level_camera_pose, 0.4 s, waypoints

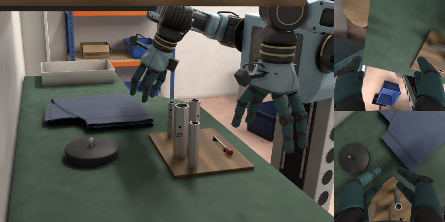R -55 300 996, -36 92 14, 38 1 93, 31, tips 19 -23 131, 19 23 131, -19 23 131, -19 -23 131. L 196 271 669, 0 100 0, -54 0 84, 112, tips 19 66 131, 19 -66 131, -19 -66 131, -19 66 131. Camera 436, 1 33 94, 100 -3 0
R486575499464592514538501593031t500500500i500500500m500500500r500500500 L549568417500600500446500584112t500500500i500500500m500500500r500500500

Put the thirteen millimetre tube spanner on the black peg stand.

R493572499445583496493501600031t500501500 L549568417500600500445500584112
